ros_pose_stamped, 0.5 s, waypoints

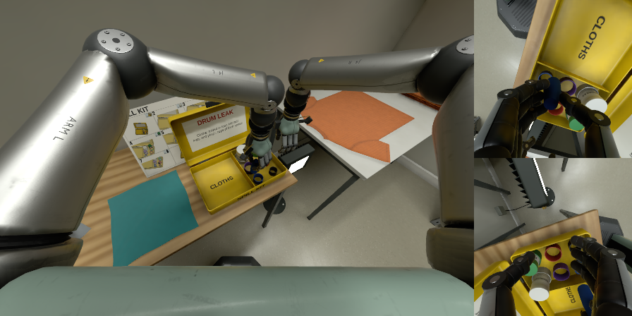R 615 -199 135, 0 1 -100, -97 -25 0, 58, tips 0 -39 145, 23 37 147, 0 37 147, -23 36 146. L 505 -74 143, 0 0 -100, 67 75 0, 22, tips 0 19 144, 23 -15 145, 0 -22 147, -23 -14 145. Base. Head 0 52. Camera 131 -2 650, 61 0 -79, 0 -100 0
right_pose: {position: {x: 0.6152, y: -0.1990, z: 0.1346}, orientation: {x: -0.791, y: 0.611, z: 0.001, w: 0.003}}
right_gripper: {position: 0.0582}
right_thumb: {thumb_x: 0.0000, thumb_y: -0.0386, thumb_z: 0.1451}
right_index: {index_x: 0.0230, index_y: 0.0365, index_z: 0.1467}
right_middle: {middle_x: 0.0000, middle_y: 0.0372, middle_z: 0.1469}
right_ring: {ring_x: -0.0230, ring_y: 0.0363, ring_z: 0.1464}
left_pose: {position: {x: 0.5052, y: -0.0736, z: 0.1426}, orientation: {x: -0.356, y: -0.934, z: 0.000, w: 0.002}}
left_gripper: {position: 0.0225}
left_thumb: {thumb_x: 0.0000, thumb_y: 0.0185, thumb_z: 0.1444}
left_index: {index_x: 0.0230, index_y: -0.0145, index_z: 0.1452}
left_middle: {middle_x: 0.0000, middle_y: -0.0216, middle_z: 0.1470}
left_ring: {ring_x: -0.0230, ring_y: -0.0141, ring_z: 0.1453}
base: {forward: 0.0000, left: 0.0000, turn_left: 0.000}
head: {pan: 0.002, tilt: 0.906}

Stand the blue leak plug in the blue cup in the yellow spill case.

right_pose: {position: {x: 0.6154, y: -0.1984, z: 0.1346}, orientation: {x: -0.791, y: 0.611, z: 0.001, w: 0.003}}
right_gripper: {position: 0.0580}
right_thumb: {thumb_x: 0.0000, thumb_y: -0.0384, thumb_z: 0.1453}
right_index: {index_x: 0.0230, index_y: 0.0373, index_z: 0.1462}
right_middle: {middle_x: 0.0000, middle_y: 0.0375, middle_z: 0.1469}
right_ring: {ring_x: -0.0230, ring_y: 0.0366, ring_z: 0.1464}
left_pose: {position: {x: 0.5056, y: -0.1002, z: 0.1028}, orientation: {x: -0.381, y: -0.925, z: 0.001, w: 0.000}}
left_gripper: {position: 0.0077}
left_thumb: {thumb_x: 0.0000, thumb_y: 0.0131, thumb_z: 0.1426}
left_index: {index_x: 0.0230, index_y: -0.0144, index_z: 0.1452}
left_middle: {middle_x: 0.0000, middle_y: -0.0122, middle_z: 0.1444}
left_ring: {ring_x: -0.0230, ring_y: -0.0144, ring_z: 0.1453}
base: {forward: -0.0001, left: 0.0001, turn_left: 0.000}
